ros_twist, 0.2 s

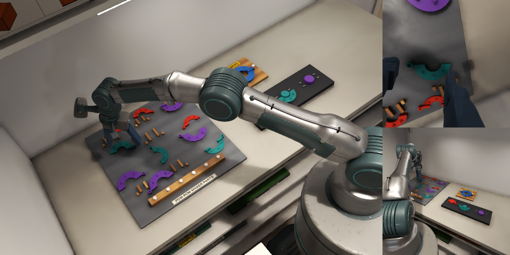R 698 453 52, 13 19 -97, 57 79 23, 83. Base. Camera -142 602 1074, 54 -30 -78, -60 -79 -11

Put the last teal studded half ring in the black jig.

twist: {linear: {x: 0.019, y: 0.001, z: -0.051}, angular: {x: 0.00, y: 0.00, z: 0.00}}
gripper: {position: 0.083}
cmd_vel: {linear: {x: 0.000, y: 0.000}, angular: {z: 0.00}}
